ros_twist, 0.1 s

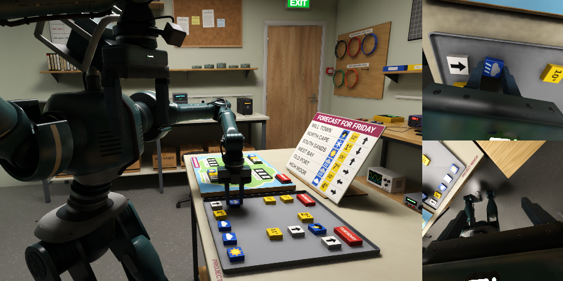R 358 -213 366, 0 0 -100, 0 -100 0, 110. L 366 241 24, 1 0 -100, 90 44 1, 35. Base. Camera 648 -583 433, -40 89 -22, 92 40 -2

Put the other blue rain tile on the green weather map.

right_twist: {linear: {x: 0.000, y: 0.000, z: 0.000}, angular: {x: 0.00, y: 0.00, z: 0.00}}
right_gripper: {position: 0.110}
left_twist: {linear: {x: 0.000, y: 0.000, z: 0.050}, angular: {x: 0.00, y: 0.00, z: 0.00}}
left_gripper: {position: 0.027}
cmd_vel: {linear: {x: 0.000, y: 0.000}, angular: {z: 0.00}}
